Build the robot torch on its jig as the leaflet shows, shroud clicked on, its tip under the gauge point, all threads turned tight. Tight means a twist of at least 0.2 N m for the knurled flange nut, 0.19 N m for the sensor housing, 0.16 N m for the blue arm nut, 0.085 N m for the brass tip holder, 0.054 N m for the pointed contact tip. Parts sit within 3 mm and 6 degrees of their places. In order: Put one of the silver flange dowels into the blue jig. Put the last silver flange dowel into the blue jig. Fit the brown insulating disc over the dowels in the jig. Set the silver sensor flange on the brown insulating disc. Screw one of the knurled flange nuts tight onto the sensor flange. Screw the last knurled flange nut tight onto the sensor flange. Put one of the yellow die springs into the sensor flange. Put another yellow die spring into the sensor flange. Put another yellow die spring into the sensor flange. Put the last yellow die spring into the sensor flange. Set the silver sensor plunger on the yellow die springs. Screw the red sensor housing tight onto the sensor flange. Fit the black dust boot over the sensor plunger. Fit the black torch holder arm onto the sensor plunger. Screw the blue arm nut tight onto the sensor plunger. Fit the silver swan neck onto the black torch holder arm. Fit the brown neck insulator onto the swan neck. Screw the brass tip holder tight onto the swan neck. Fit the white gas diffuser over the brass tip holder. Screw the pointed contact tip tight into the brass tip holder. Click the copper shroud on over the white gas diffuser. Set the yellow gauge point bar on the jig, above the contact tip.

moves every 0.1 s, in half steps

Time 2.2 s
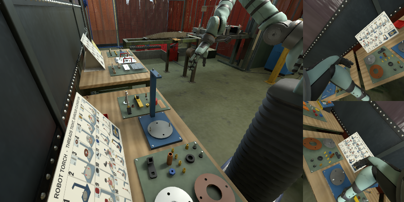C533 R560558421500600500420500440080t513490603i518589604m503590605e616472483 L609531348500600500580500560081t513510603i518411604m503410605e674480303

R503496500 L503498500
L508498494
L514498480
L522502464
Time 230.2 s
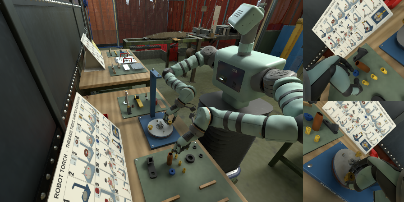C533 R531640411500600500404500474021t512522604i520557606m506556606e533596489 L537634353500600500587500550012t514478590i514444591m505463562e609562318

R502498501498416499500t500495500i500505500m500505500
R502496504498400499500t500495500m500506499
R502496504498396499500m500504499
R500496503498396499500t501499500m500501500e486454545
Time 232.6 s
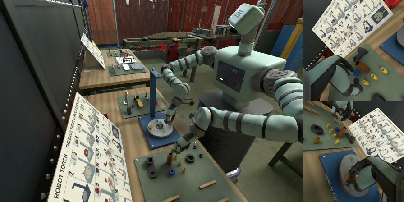C533 R531640410501600500422501438016t511525604i519553605m506555605e531592499 L537634353500600500587500550012t514478590i514444591m505463562e609562318

R499496504502552501500
R501496506502552501500
R501496506502554501500t507528488i498485495e507506457
R501496506502550501500
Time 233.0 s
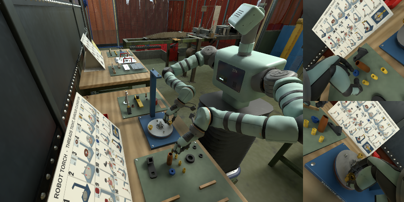C533 R531640410501600500405501468016t509525604i520552605m506556606e533595490 L537634353500600500587500550012t514478590i514444591m505463562e609562318

R501496506500530500500t509528488
R501496506500510500500
Rt512528488
hold
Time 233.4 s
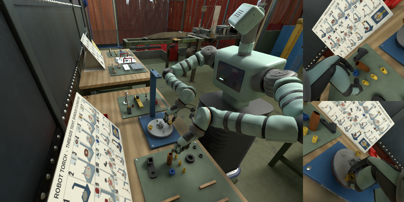C533 R531640410501600500402501481016t508525604i521552605m506556606e533595487 L537634353500600500587500550012t514478590i514444591m505463562e609562318

R502496504500500500500
hold
Rt512529487
hold
R503496503500500500500
Rt513529487m498482492
hold
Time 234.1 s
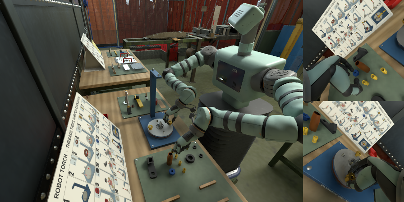C533 R531640410500600500402500480015t509525604i521552605m505555606e533595487 L537634353500600500587500550012t514478590i514444591m505463562e609562318

hold
R500496503t513528488m501484493
R501496506500500500500t507514496i498493498m501493497
R501496506501498498500t499500500i501500500m501501500
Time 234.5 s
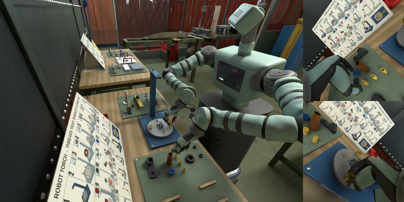C533 R531640410500600500402500480015t510525604i521552605m503554605e533595488 L537634353500600500587500550012t514478590i514444591m505463562e609562318

R501496506501494498500t499499500i500501500m500501500
R501496506500484500500t500499500i500501500m500502500
R501498506500450500500t500498500i499502500m500502500
R502498504498416499500t500497500i499503500m500503500
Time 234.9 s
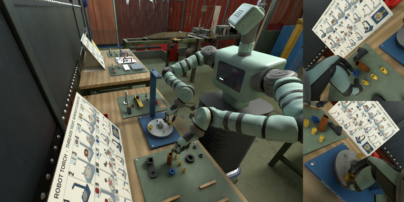C533 R531640411501600501408501461020t509523604i522555606m503557606e532594492 L537634353500600500587500550012t514478590i514444591m505463562e609562318

R500498503498400499500t501493500i500508499m501506500
R500496503498396499500t502495500i499508499
R502496501498396499500t503497500i499504499m502502499e486454545
R502496501496402499500m502500500
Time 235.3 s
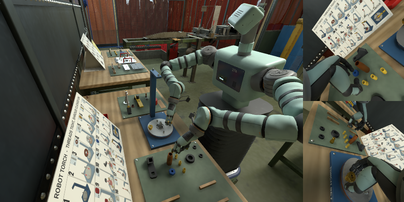C533 R531640411501600502462502408032t511517604i521562605m504562605e529587505 L537633353500600500587500550012t514478590i514444591m505463562e609562318

R497494500496440499500i499499500
hold
R502496501498496499500
hold
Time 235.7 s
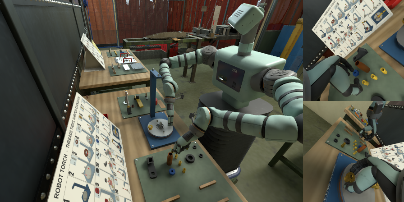C533 R530640411501600501487501401031t512517604i520562605m505561606e528583506 L537634353500600500587500550012t514478590i514444591m505463562e609562318

hold
R502498501500502500500t501502500i500498500m500496499
R502498501500504500500t501504500i500496500m500494499
R503496503500506500500t500504500
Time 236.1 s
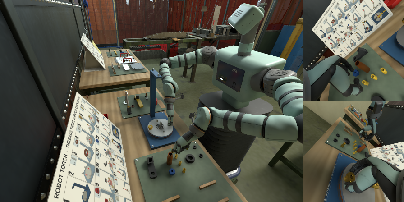C533 R531640411501600500486501401029t512518604i520561605m505559605e528583506 L537633353500600500587500550012t514478590i514444591m505463562e609562318

Rt500504500i500496500m500496500
R502498501500504500500t500504500i500496500
R502498501500508500500m500501500
R502496501500528500500t500499500i500496500
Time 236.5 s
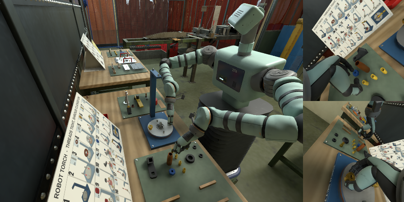C533 R531640411501600501481501402021t513522604i520556605m506556605e529584506 L537633353500600500587500550012t514478590i514444591m505463562e609562318

R502496501500548500500t500504499i500499500m500497499
R502498501499556502500t501515495i499494498m499491497
R502498501500558503500t502517495i499493498m499490497
R502498501502558501500t503518494i499491497m499490496
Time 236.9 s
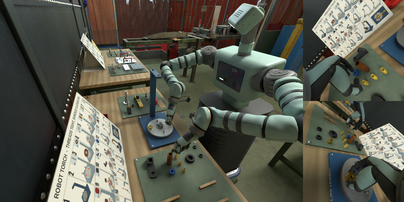C533 R531640411501600500445501417018t511524604i520555605m505555605e530589503 L537633353500600500587500550012t514478590i514444591m505463562e609562318

R500496503500558500500t504519494m500490496
R502496501500558500500t506522492i498489496m500490496
R502496501502554501500t507524491i497488496m500488496
R502496501502534501500t510527489i497487496m499487495
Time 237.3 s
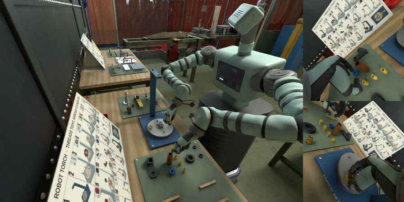C533 R531640411501600500415501447016t507525603i521553604m505555605e531593496 L537634353500600500587500550012t514478590i514444591m505463562e609562318

Rm499486494
Rt514527489
hold
hold
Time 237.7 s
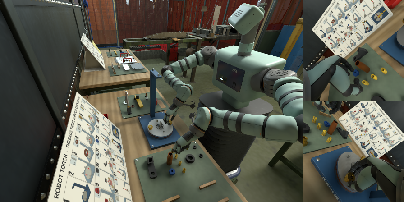C533 R531640411501600500413501451015t505526603i521553605m505555605e531593495 L537633353500600500587500550012t514478590i514444591m505463562e609562318

Rt515527488i497488495
hold
Rt516527488
hold
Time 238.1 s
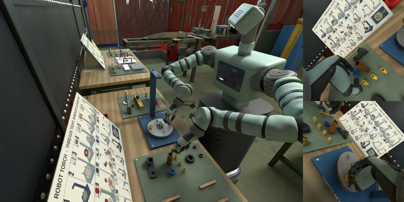C533 R531640411501600500413501451015t506526603i520553605m505555605e531593495 L537633353500600500587500550012t514478590i514444591m505463562e609562318

Rt517527488i497487495
hold
Rt512521492i498490496m499489495 Lt500501500i500499500
R502496501t504508498i499496499m500496499
Rt499500500i501500500m500501500 L500496503
